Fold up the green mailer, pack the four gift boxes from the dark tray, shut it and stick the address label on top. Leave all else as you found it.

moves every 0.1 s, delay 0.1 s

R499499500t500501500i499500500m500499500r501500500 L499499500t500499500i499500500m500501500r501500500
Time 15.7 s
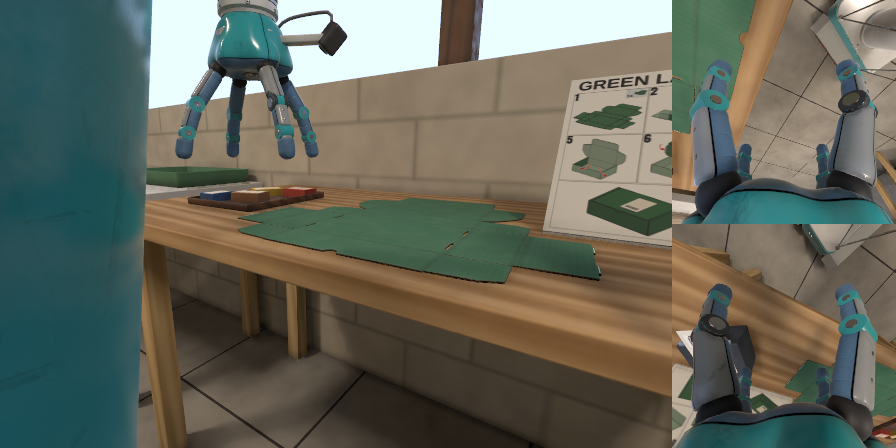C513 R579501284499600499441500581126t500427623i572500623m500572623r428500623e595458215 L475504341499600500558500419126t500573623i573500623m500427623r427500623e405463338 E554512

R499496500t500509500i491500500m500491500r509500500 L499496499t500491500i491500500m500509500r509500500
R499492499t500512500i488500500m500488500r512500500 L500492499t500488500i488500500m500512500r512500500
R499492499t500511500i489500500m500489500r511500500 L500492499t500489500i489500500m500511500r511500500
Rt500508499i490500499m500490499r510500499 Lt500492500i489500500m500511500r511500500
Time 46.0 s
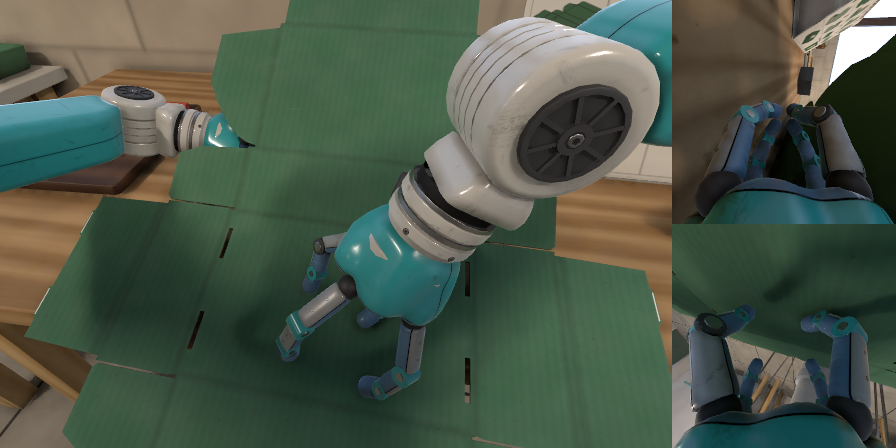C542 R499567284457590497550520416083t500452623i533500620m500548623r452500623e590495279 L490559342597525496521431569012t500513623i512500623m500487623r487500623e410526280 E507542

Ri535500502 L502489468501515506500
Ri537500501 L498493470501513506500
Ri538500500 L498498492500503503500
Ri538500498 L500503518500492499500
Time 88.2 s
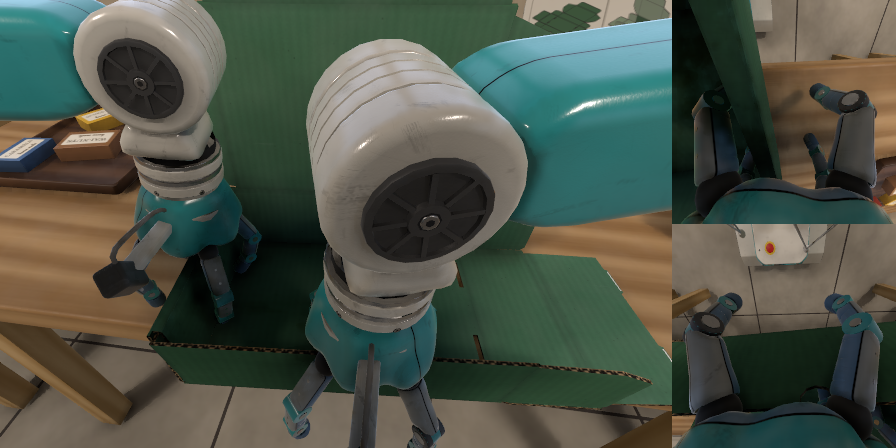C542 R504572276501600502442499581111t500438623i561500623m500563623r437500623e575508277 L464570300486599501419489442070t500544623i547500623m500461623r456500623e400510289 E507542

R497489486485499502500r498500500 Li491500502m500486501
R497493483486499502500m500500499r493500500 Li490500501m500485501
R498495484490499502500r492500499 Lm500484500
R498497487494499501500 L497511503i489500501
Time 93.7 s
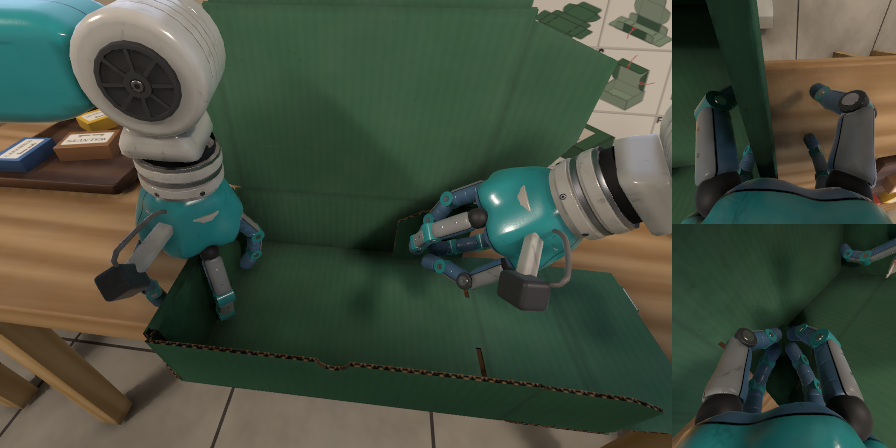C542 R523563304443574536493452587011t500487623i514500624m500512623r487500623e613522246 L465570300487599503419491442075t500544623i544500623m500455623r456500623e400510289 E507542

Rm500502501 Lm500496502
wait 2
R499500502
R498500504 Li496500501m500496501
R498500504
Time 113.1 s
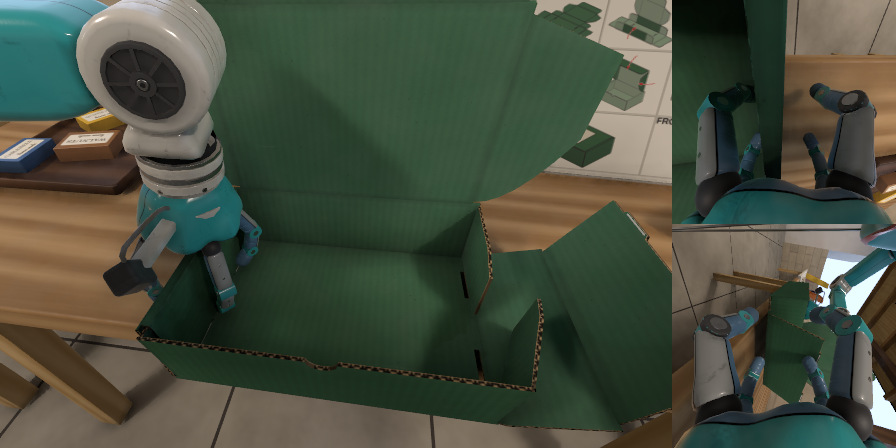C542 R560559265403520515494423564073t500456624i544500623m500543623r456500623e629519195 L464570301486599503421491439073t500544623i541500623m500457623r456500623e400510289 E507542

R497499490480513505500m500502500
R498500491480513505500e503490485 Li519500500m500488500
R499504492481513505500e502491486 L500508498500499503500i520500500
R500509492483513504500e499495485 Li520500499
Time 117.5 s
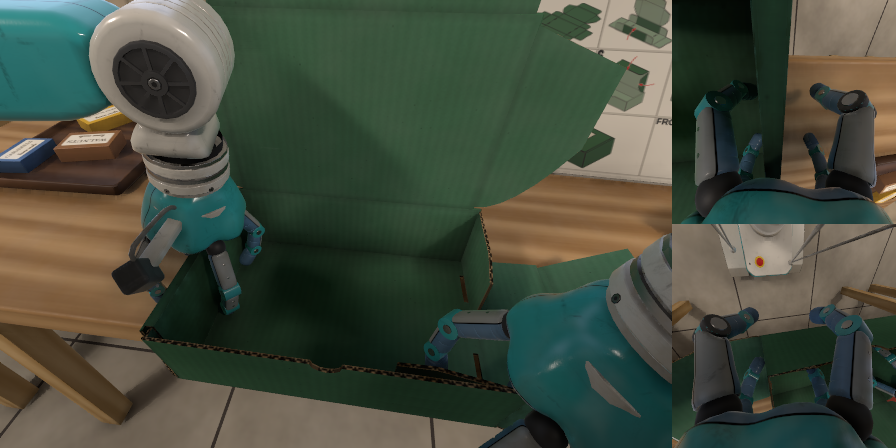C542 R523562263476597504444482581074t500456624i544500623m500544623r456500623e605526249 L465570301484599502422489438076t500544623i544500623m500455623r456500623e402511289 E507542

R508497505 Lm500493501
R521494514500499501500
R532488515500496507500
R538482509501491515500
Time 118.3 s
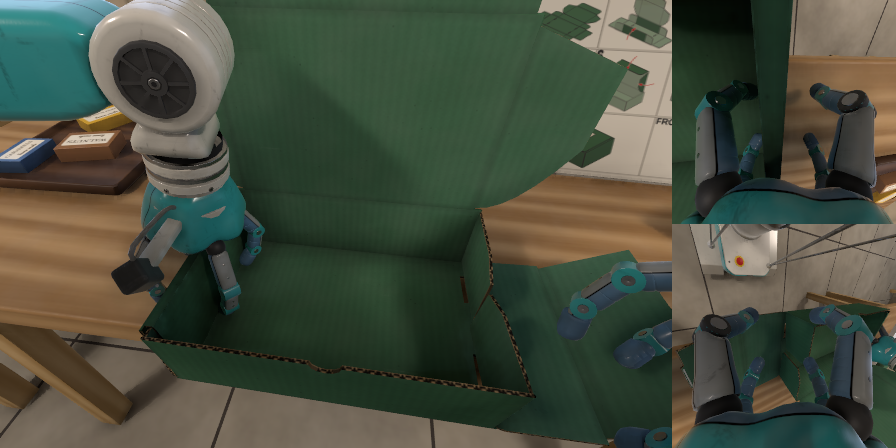C542 R545553264444583502445461573075t500456624i544500623m500544623r456500623e632508228 L465570301484599502422489438076t500544623i544500623m500455623r456500623e402511289 E507542

R535495481503505525500
R533499482503507524500e507476443
R530508482503510522500e498495442
R526519479504515518500e487513439
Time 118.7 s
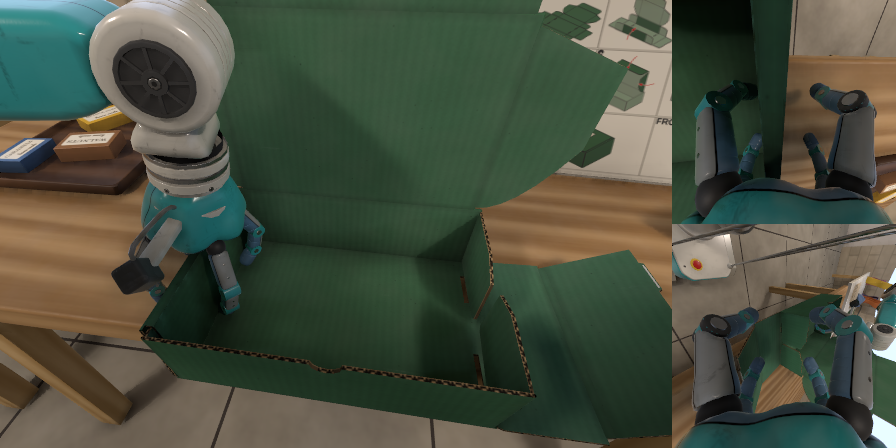C542 R559550256418556511470441575075t500456624i544500623m500544623r456500623e642491200 L465570301484599502422489438076t500544623i544500623m500455623r456500623e402511289 E507542

R522529477504519515500e477525436
R520536476504522513500e466533435
R515532480503519510500e466529448
R507517489 Li525500499
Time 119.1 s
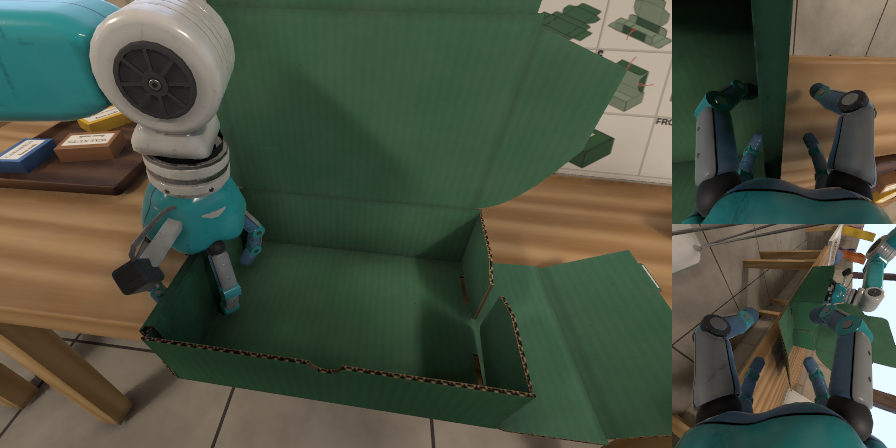C542 R568563247415536539506434575075t500456624i544500623m500544623r456500623e632500173 L465570302484599502422489438076t500544623i544500623m500455623r456500623e402511289 E507542

R501504498500502501500 Lm500495502
hold
hold
Lm500495501
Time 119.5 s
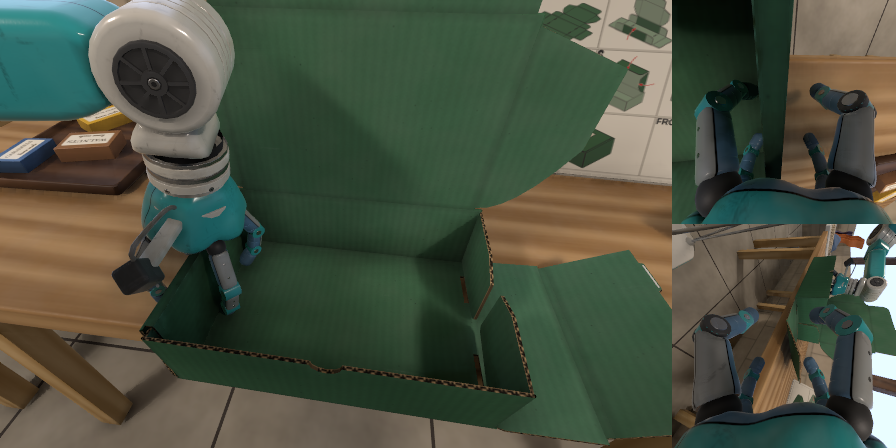C542 R569565245416534543511433574075t500456624i544500623m500544623r456500623e628504166 L465570302484599503422489438075t500544623i544500623m500456624r456500623e402511289 E507542

hold
hold
R500499500
hold
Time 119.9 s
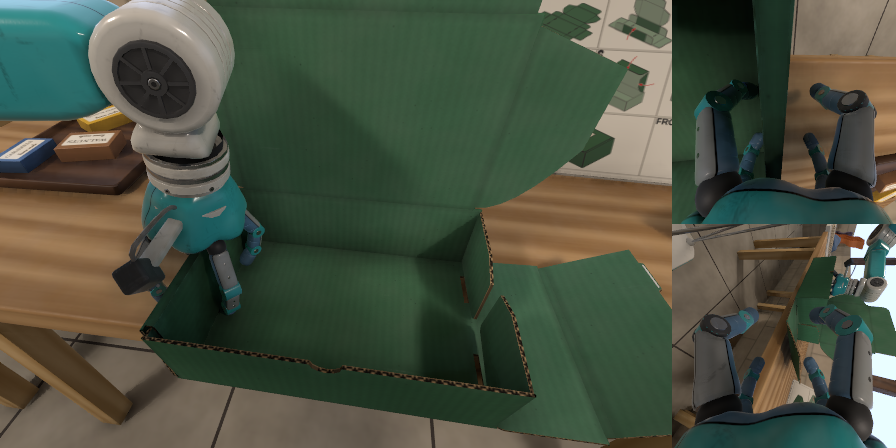C542 R569565245416534543511433574075t500456624i544500623m500544623r456500623e628504166 L465570302485599503422490438075t500544623i545500623m500456624r456500623e402511289 E507542

Lm500494500
hold
R500502501
R496519502500502503500
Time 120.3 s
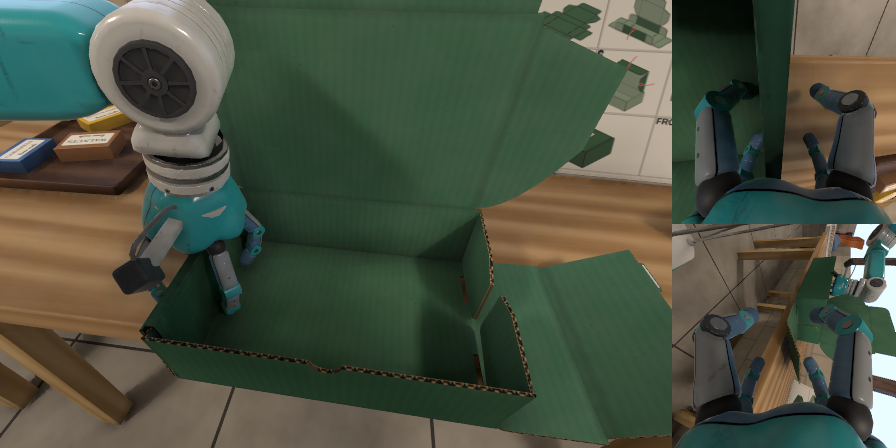C542 R569565245416534543511433574075t500456624i544500623m500544623r456500623e628504166 L465570302484599502422489438075t500544623i545500623m500456623r456500623e402511289 E507542

R491539502500503507500
R487549502500503509500 Lm500495500
R486549504500503509500e470545512 Li523500498
R487534516500502507500
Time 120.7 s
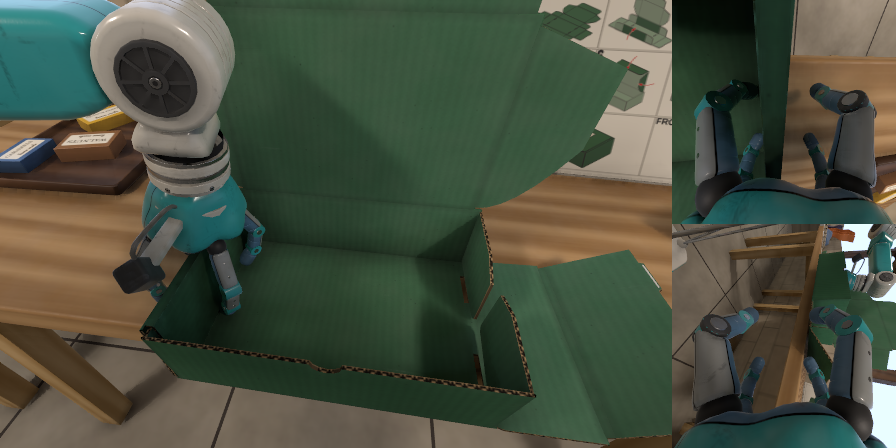C542 R565582246415525547521435573075t500456624i544500623m500544623r456500623e618518167 L465570302484599502422489438075t500544623i545500623m500456623r456500623e402511289 E507542

R489513530500501503500
R492489528 Li523500499
R495470518499500500500 Lm500495501
R496459509499499500500e520480499
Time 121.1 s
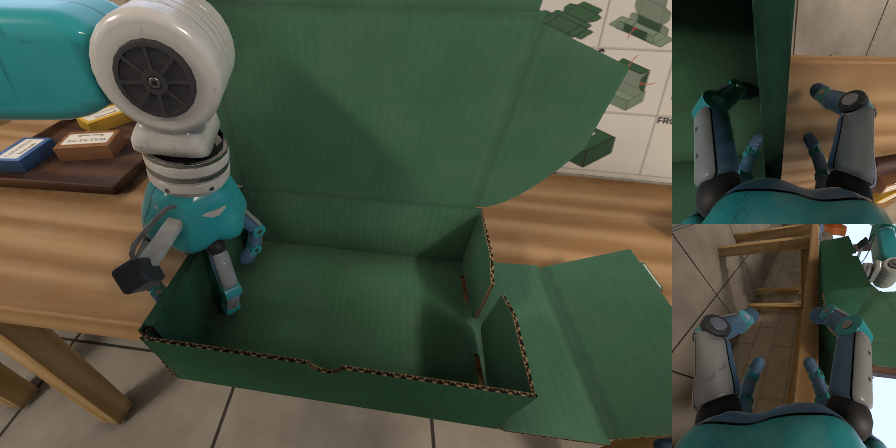C542 R561584256415521548525436572075t500456624i544500623m500544623r456500623e614528175 L465570301484599502422489438075t500544623i545500622m500455622r456500623e402511289 E507542

R495454504500497500500e523475500
R493454503501493500500e523476506 Li523500500
R493457505503489499500e522481514
R496471509510484497500e516492523 Lm500495502
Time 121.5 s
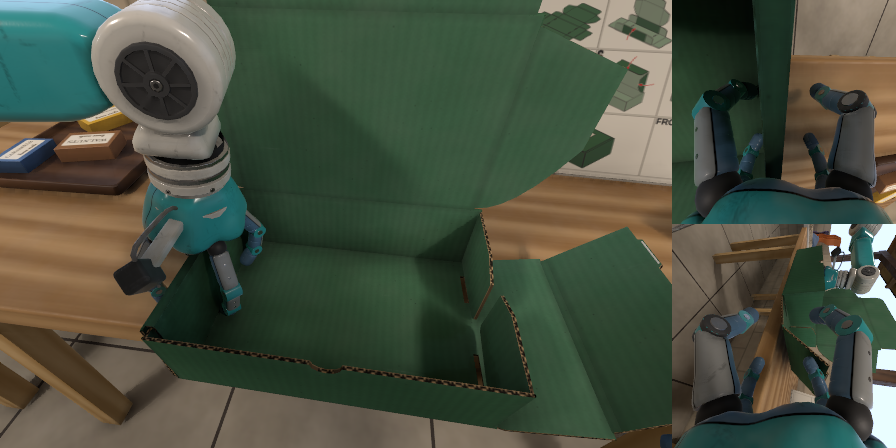C542 R558565258411521541519435574074t500456624i544500623m500544623r456500623e623519176 L465571302484599502422489438075t500544623i545500622m500455623r456500623e402511289 E507542

R499485513516481496500 Li522500500
R500493519518480496500
R499495524517481496500m500502500
R495497534509486497500 Li522500500m500495501
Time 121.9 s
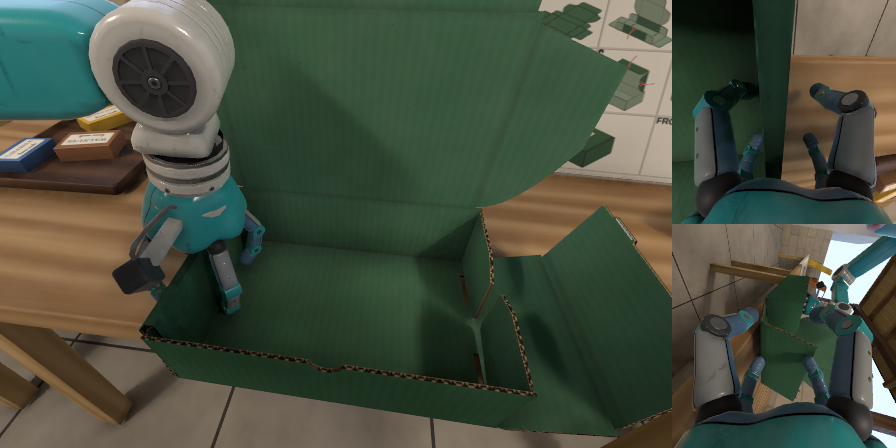C542 R558559264404519520496419559073t500456624i544500623m500543623r456500623e628518188 L465570302484599503422489438075t500544623i545500623m500456623r456500623e402511289 E507542

R489499541499494499500
R483500536491501500500
R480501527486505500500m500503500e496504526 Li521500500
R477500522486506500500e497501522
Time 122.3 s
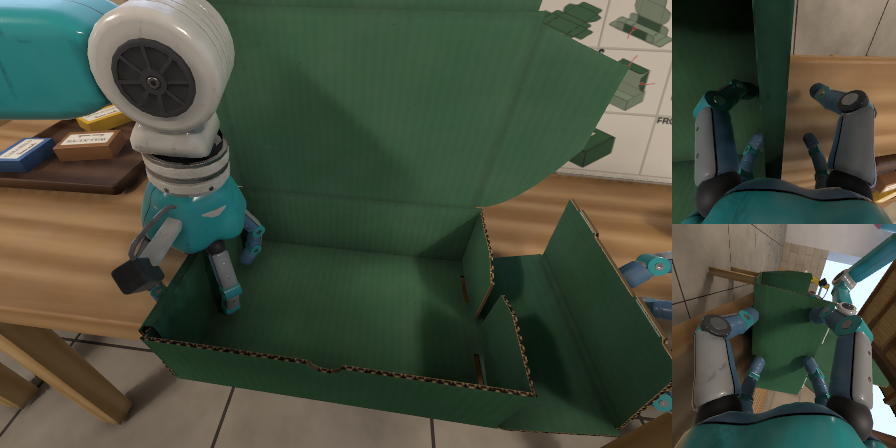C542 R553559278403521513491422561074t500456624i544500623m500543623r456500623e626524205 L465570302484599503422489438075t500544623i545500623m500456623r456500623e402511289 E507542

R474498520488506498500m500502500
R464492518492504495500m500499500r496500501 Lm500495501
R458487515497503492500r495500501
R461487510499502489500i496500500m500496500r500500501
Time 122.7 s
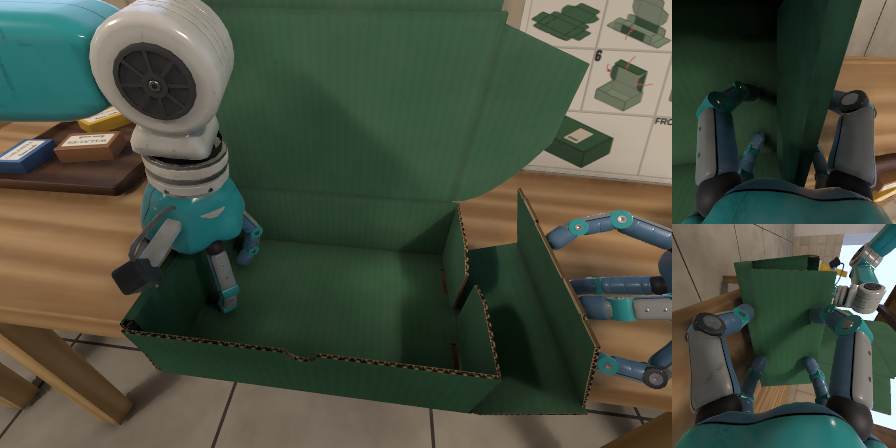C542 R544557286406532514488434574081t500451622i544500623m500545623r460500623e626522216 L464570302483599503423489438074t500544623i542500623m500457623r456500623e401511289 E507542

R467490507499502487500t500510500i489500498m500489499r508500499 Li525500500
R471495505499502486500t500515499i482500496m500483497r514500497 Li526500500m500493501
R475498504499502486500i488500498m500487498r512500499 L501512497i527500499
R480501504500502486500t500509500i498500500m500496499r503500500 Lm500492501
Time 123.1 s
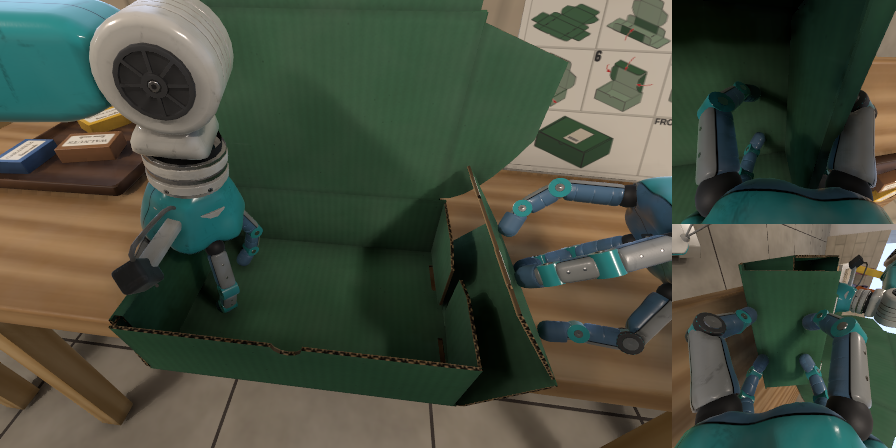C542 R535553288417555512472442577060t500459621i532500621m500533622r468500621e630510232 L464570302484599503423489438074t500545623i541500623m500457623r456500623e401511289 E507542

R487499501499501486500t500500501i506500501m500504501r494500502e494486528 Li528500499
R492500499498501484500t500496502i508500502m500507502r489500504 Lt500499499i528500498
R493500501497501483500t500497502i509500503m500507502r488500504 Li529500498m500492500
R494500501497500483500t500493501i514500502m500510501r487500502
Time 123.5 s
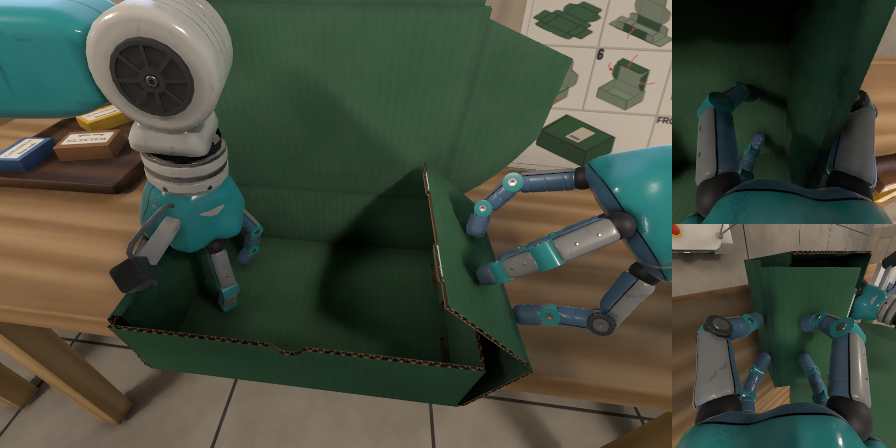C542 R531552288433573511461452578060t500462623i534500622m500535622r466500622e628502244 L464570302484599503422489438074t500544623i542500623m500457623r456500623e401510289 E507542

R495501501497500482500i514500501r491500500 Lm500491500
R495501501497500482500i513500500m500506500 Li530500497
R495502501498500482500i510500500r498500500 Lr500500499
R496504501498500482500 Lt500500501i531500497m500491501
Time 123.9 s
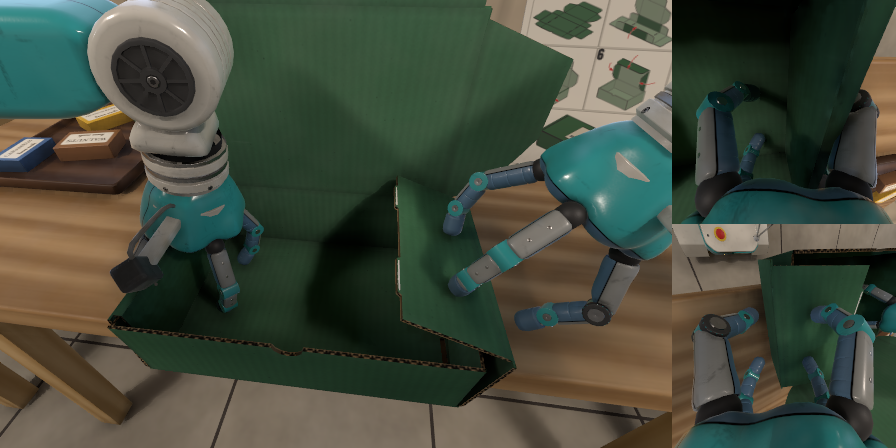C542 R529553289454589507450468580074t500456623i547500623m500543623r456500623e621500256 L464570302484599502422489438074t500544622i542500623m500457623r456500623e401510289 E507542

R496505500497500482500
R496505501497500482500i499500500
R497506501497500482500i495500500 Lm500490501
R498509500496500482500i494500500
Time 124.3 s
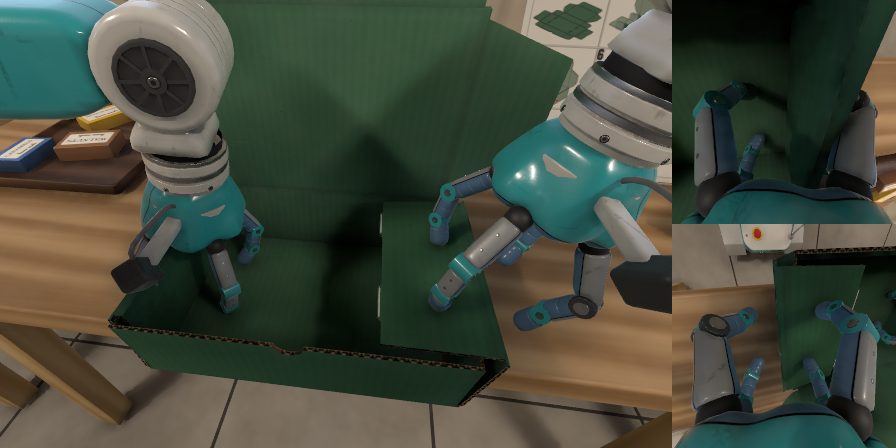C542 R528555289479598505444484581074t500456623i551500623m500544622r456500623e610498267 L465570302484599503422489438075t500545623i544500622m500457623r456500622e402511289 E507542

R499512500496500482500i493500500 Lt500499500r500500501
R500513500496500487500i492500500m500501502
Ri491500501m500501503 Li526500498
Ri492500500 Lt500499500
